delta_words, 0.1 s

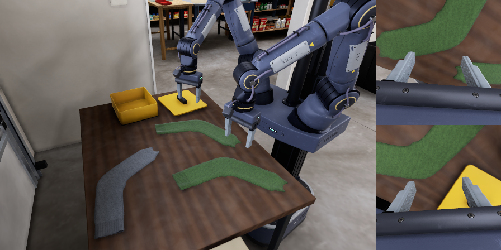R 2 493 922, 0 100 0, -89 0 46, 77. L 169 489 622, 0 100 0, -69 0 73, 76. Base. Camera 631, 0 57 82, 100 1 0

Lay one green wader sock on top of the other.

R left 4 down 5 near 57 ccw 11 close 4 L right 21 down 5 near 13 ccw 3 close 4 B500500500
